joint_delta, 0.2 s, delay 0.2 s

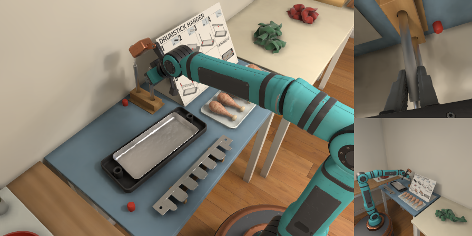R joints -2 -6 108 -1 33 1, 747 19 152, 71 1 -70, -2 100 0, 15. Camera 55 539 838, 49 -47 -73, -69 -72 0

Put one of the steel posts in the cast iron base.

R500496458501545499485
